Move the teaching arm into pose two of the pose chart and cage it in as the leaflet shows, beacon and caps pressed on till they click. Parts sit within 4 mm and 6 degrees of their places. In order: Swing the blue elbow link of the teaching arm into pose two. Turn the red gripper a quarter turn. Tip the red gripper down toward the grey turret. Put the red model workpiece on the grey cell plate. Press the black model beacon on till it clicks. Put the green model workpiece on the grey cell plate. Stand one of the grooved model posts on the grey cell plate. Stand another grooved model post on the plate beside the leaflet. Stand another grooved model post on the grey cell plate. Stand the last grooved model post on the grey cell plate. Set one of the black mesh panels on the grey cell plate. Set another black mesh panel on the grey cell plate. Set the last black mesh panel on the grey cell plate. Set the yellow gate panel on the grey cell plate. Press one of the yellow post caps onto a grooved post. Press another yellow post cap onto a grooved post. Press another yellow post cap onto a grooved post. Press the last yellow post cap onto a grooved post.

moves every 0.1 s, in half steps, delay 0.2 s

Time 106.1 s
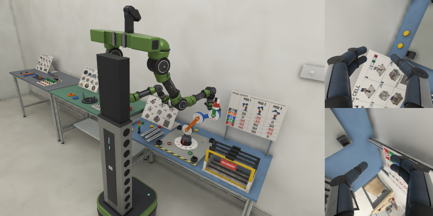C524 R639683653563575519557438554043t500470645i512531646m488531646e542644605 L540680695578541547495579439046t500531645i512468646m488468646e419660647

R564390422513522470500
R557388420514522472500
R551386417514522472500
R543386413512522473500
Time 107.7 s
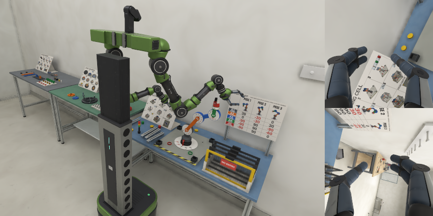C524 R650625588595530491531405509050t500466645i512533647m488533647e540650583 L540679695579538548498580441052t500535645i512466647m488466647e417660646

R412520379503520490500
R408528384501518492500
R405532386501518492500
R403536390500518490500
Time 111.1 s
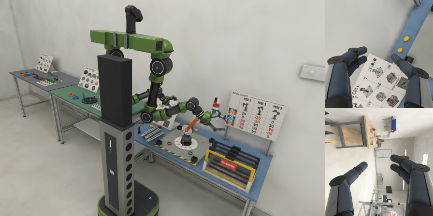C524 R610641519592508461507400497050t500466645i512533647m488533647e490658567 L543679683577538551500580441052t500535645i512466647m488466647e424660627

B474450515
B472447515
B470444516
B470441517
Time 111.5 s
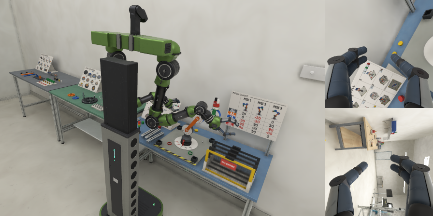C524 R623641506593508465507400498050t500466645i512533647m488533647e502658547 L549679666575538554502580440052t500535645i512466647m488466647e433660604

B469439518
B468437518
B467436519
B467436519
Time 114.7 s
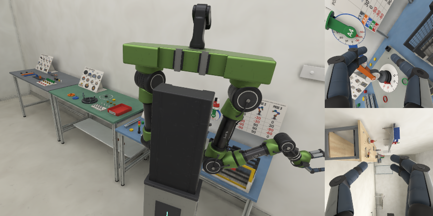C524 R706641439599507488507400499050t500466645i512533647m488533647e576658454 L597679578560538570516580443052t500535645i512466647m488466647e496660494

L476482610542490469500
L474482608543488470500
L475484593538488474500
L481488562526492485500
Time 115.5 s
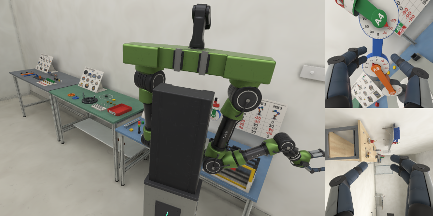C524 R706641439599507488507400500050t500466645i512533647m488533647e576658454 L593675602559501581538588471052t500535645i512466647m488466647e497660496

hold
L512498517499500496500
L525498536
L534496550498498494500
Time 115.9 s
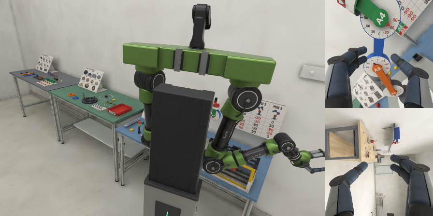C524 R706641439599507488507400499050t500466645i512533647m488533647e576658454 L593675602559500581538588472052t500535645i512466647m488466647e497659497

L537498553
L534498550
L529498541
L518496528
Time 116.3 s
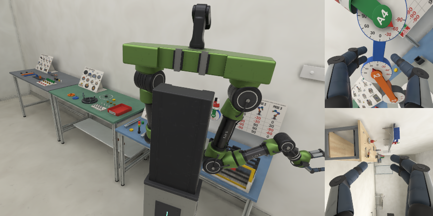C524 R706641439599507488507400500050t500466645i512533647m488533647e576658454 L598675610558499581541587472052t500535645i512466647m488466647e503658504

hold
hold
Lt500496500i500504500m500504500
Lt500495500i500505500m500505500
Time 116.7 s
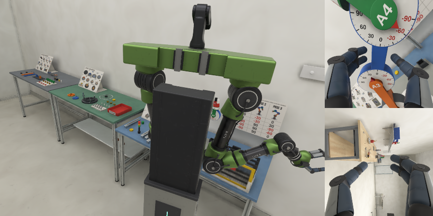C524 R706641439599507488507400499050t500466645i512533647m488533647e576658454 L601674614558499581541587471052t500535645i512466647m488466647e506657508

Li500505500m500505500
Lt500495500i500505500m500505500
Lt500495500i500505500m500505500
Lt500495500i500505500m500505500
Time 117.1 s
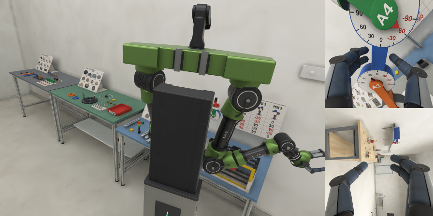C524 R706641439599507488507400499050t500466645i512533647m488533647e576658454 L601674614558499581541587471043t500531645i512471647m488471647e506657508

Lt500495500i500505500m500505500
Lt500495500i500505500m500505500
Lt500495500i500505500m500505500
Lt500495500i500505500m500505500
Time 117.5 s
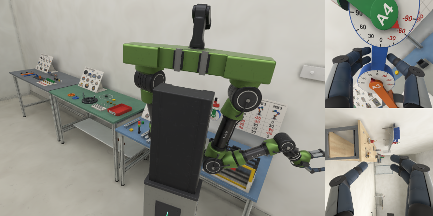C524 R706641439599507488507400499050t500466645i512533647m488533647e576658454 L601674614558499581541587471032t500525645i512476647m488476647e506657508

Lt500499500i500501500m500501500
Lt500487496i500510497m500510497
Lt500475488i500519492m500519492
Lt500467482i500527488m500527488
hold
L497498497t500468483
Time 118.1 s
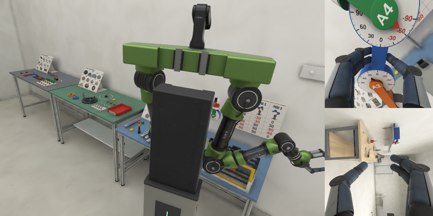C524 R706641439599507488507400499050t500466645i512533647m488533647e576658454 L601674614558500581541587471024t500521645i512480646m488480646e506657508

Li500527488m500527488
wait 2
L494504489505506509500
L492512482513514519500
L486522473523522530500
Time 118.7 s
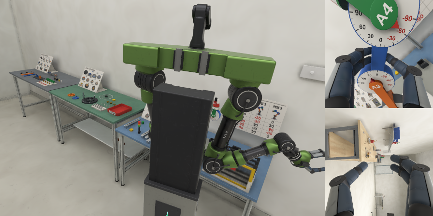C524 R706641439599507488507400499050t500466645i512533647m488533647e576658454 L601674614558499581540587472023t500520644i512480646m488480646e506657508

L481532464531526540500
L474540462539528546500
L471542464544530546500
L465542467545530546500
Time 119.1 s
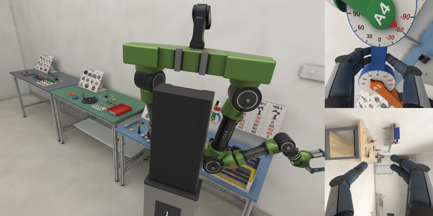C524 R706641439599507488507400499050t500466645i512533647m488533647e576658454 L600678610568499573521596482023t500520644i512479646m488480646e503658505

L460542471547530543500
L458542476548530541500
L455542480552530539500
L451542485553530537500
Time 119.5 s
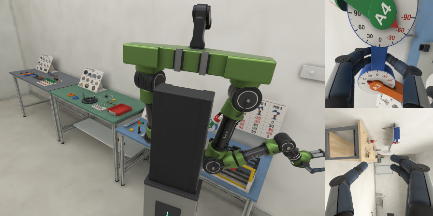C524 R706641439599507488507400499050t500466645i512533647m488533647e576658454 L595685605580499560497600506023t500520644i512479646m488480646e500659501

L449540492552528533500
L451522504540526524500
L453502516524520513500
L456474538496512499500
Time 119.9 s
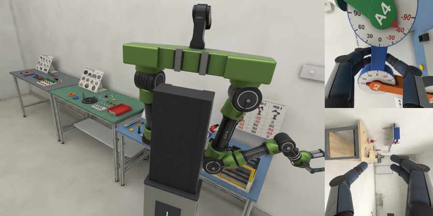C524 R706641439599507488507400499050t500466645i512533647m488533647e576658454 L589691602589500546483593533023t500520644i512479646m488480646e497659499

L458448557472506486500
L458432576456500477500
L457430583447500474500
L456438587442500473500
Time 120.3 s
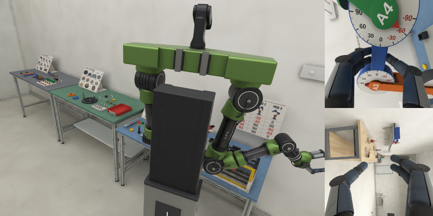C524 R707641438599507488507400499050t500466645i512533647m488533647e576658454 L583686608591500541488596526023t500520644i512480646m488480646e497659504

L454444588442500472500
L454454592440498472500
L454464592440498472500
L451472597440498474500
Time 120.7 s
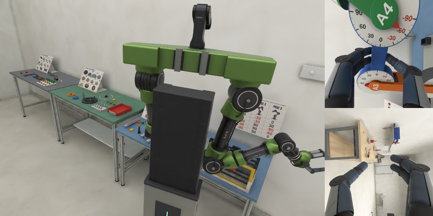C524 R706641439599507488507400499050t500466645i512533647m488533647e576658454 L578678621592500540502600496023t500520644i512480646m488479646e499655518

L452480599442500473500
L455490590447500476500t500470484
L462496574456500481500
L473498550470498487500
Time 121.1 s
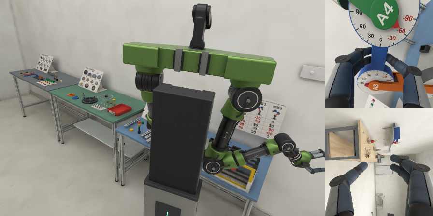C524 R706641439599507488507400499050t500466645i512533647m488533647e576658454 L571674635591499541516593466023t500520644i512480646m488480646e500647535

hold
L492498507493500498500
hold
hold
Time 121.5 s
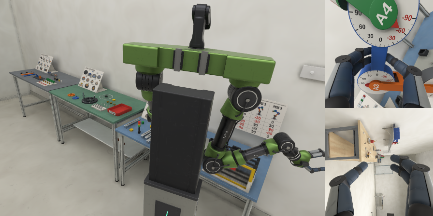C524 R706641439599507488507400500050t500466645i512533647m488533647e576658454 L568674641591499541521587455023t500520644i512480646m488480646e499643543

hold
Lt500476489i500521492m500521492
Lt500492497i500507498m500507498
Lt500501500i500499500m500499500
Lt500502500i500498500m500498500
Lt500502500i500497500m500497500
Lt500503500i500496500m500496500
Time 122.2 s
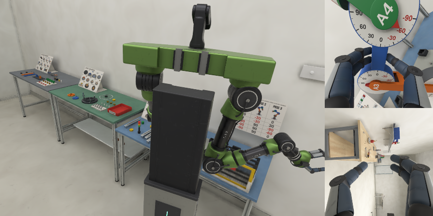C524 R706641439599507488507400499050t500466645i512533647m488533647e576658454 L568674641591500541521587455028t500523645i512478646m488478646e499642543

Li500497500m500497500
hold
R498500501i500499500m500499500 L497496497t500504500i500496500m500496500
R497510522508498504500t500505499i500496499m500496499 L479498488t500507500i500494500m500494500
R494520551514498510500t500501500i500499500m500499500 L454498478i500494500m500494500
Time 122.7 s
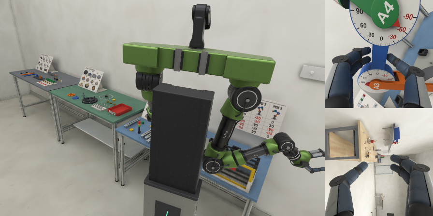C524 R706641439599507488507400500050t500466645i512533647m488533647e576658454 L568674642591500541520587455034t500526645i512475646m488475646e499642543

R490530586523494517500t500507499i500495499m500495499 L421498462500498500500
R483536611527492522500t500499501i500501501m500501501 L394496452501496502500t500503500i500497500m500497500
R474536627529490524500 L375492446501488504500t500502501
R468534634528490526500 L368486444505480509500
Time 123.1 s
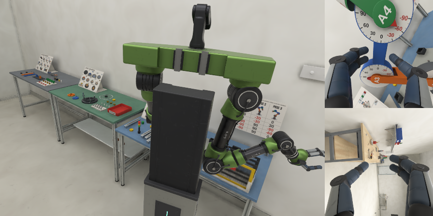C524 R705645448599514490513401492043t500470645i512530646m488530646e576658451 L560674638591500541520587455046t500532645i512469646m488469646e495647537

R460530636528488526500t500498500i500501500m500501500 L364482443506472513500
R456526636526488527500 L364478443506464517500
R450522636524486528500 L364476443504458518500
R445518635522486528500 L364474443504454518500
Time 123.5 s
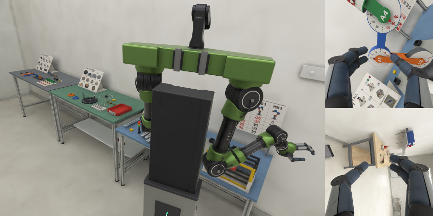C524 R701650470596528498527406478047t500468646i512532647m488532647e578659447 L539673630586504551521589459049t500534646i512468646m488468646e489655520

R438512633522486526500 L364474443504452518500
R434508633520486527500 L365472445504450518500
R429504630519486525500 L365472445501448516500
R426500629519486525500 L366472443501448516500
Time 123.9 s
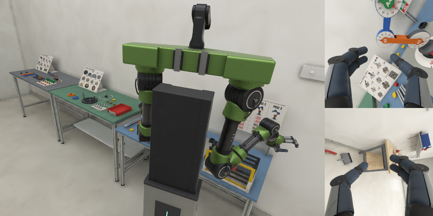C524 R692653492591541509541414469047t500467645i512532647m488532647e584659446 L517669622570511571521592465050t500534646i512467646m488468646e488659502

R422496624519486525500 L366472443501448515500
R418492624517488526500 L368472442501448515500
R415488622517488526500 L367472440499448515500
R413486621515488525500 L369470439499448515500
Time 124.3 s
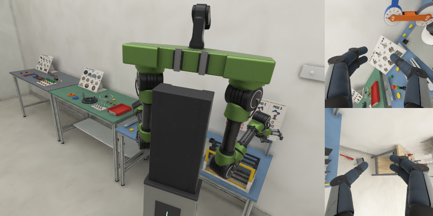C524 R680654512584551519554424464047t500467645i512532647m488532647e590660448 L495665614546516587521594472050t500534646i512467646m488468646e490660489

R411482617515488525500 L368470438499448515500
R409478616515490525500 L370470437500448513500
R406474613515490526500 L371472432500446513500
R405472611515490526500 L372472430500446513500
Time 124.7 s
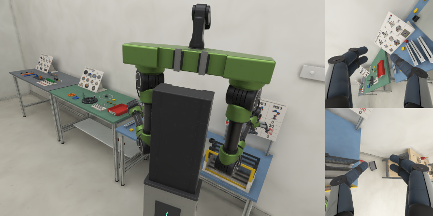C524 R667652532576559528565435461047t500467645i512532647m488532647e597660456 L474661605519519596520595477050t500534646i512467646m488468646e494660480

R404468609515492526500 L374472429500448513500
R402468608513492525500 L375470427500448513500
R401464606511494526500 L376470424500448513500
R398462603511494526500 L380470421500448513500
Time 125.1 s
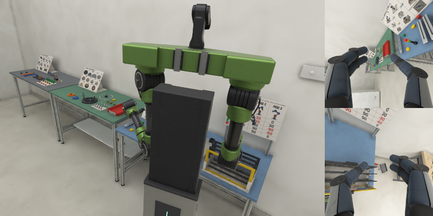C524 R652648550566566536575448459047t500467645i512532647m488532647e601659467 L453656594490520598520596482050t500534646i512467646m488468646e499659475

R397460601510494528500 L381470418500448513500
R397458599508494529500 L383470413500448513500
R396456597507494527500 L385470411500448513500
R395454595505496528500 L388470409501448515500
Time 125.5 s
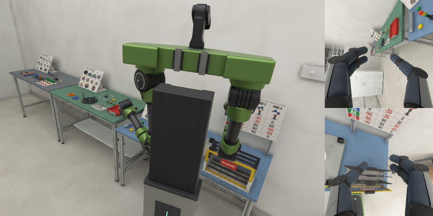C524 R636642568555573541583461459047t500467645i512532647m488532647e602655481 L433651582463518591518598487050t500534646i512467646m488468646e503658474

R395452593503496528500 L390470407501448515500
R394450592502496529500 L391470404501448515500
R392448590501496527500 L392472402501448515500
R391448588499498528500 L396472402501450515500
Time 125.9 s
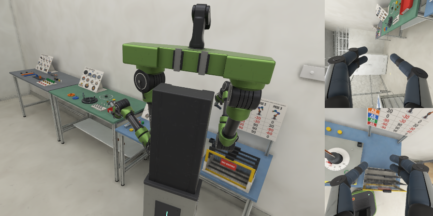C524 R619635584542579544588475460047t500467645i512532647m488532647e601649496 L415647568438515577513599492050t500534646i512467646m488468646e506658475

R391448588495498527500 L413476414502456512500
R390450587493498528500 L429480429501466510500
R391452588490498527500 L454486452500478506500
R389456589486498526500
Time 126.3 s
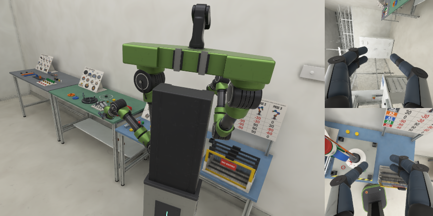C524 R602628598530585543591488461047t500467645i512532647m488532647e597639510 L399642553420509559508600495050t500534646i512467646m488468646e506658478

R390466593481498525500 L492496488501494502500
R397480595476500523500 L498498494
R417500584474500517500
R439516568474500511500
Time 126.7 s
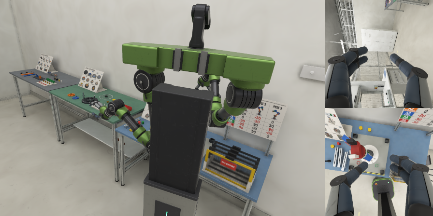C524 R584622614517592535593497462047t500467645i512532647m488532647e592626525 L395641549416508553506600496050t500534646i512467646m488468646e506658479

R466518541481498507500
hold
hold
hold
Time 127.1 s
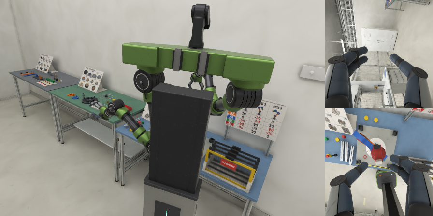C524 R574624624511597522593498463047t500467645i512532647m488532647e589615532 L394641549416507553506600496050t500534646i512467646m488468646e506658479

hold
R501500497
hold
hold
